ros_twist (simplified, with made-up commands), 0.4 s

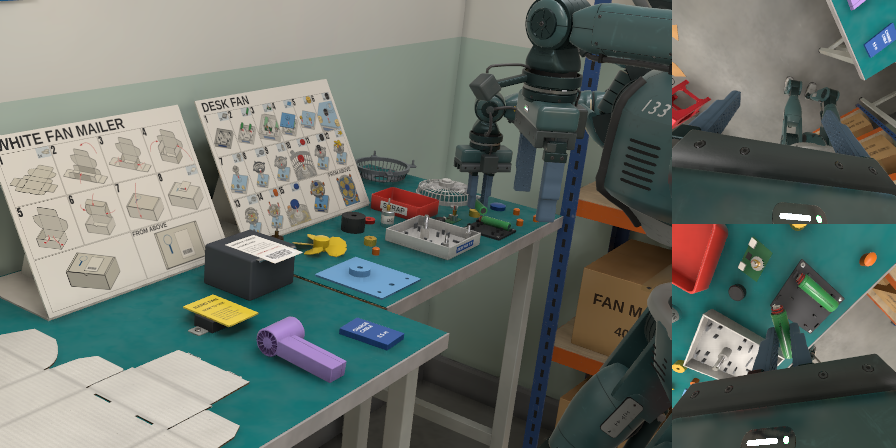R 215 -578 71, -1 0 -100, -98 -18 1, 17. L 329 256 344, 0 0 -100, 0 -100 0, 110. Base. Camera 639 1371 679, -6 -94 -33, -100 4 8

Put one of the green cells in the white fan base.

right_twist: {linear: {x: 0.080, y: 0.023, z: 0.030}, angular: {x: 0.00, y: 0.01, z: -1.62}}
right_gripper: {position: 0.000}
left_twist: {linear: {x: 0.000, y: 0.000, z: 0.000}, angular: {x: 0.00, y: 0.00, z: 0.00}}
left_gripper: {position: 0.110}
cmd_vel: {linear: {x: 0.000, y: 0.000}, angular: {z: 0.000}}
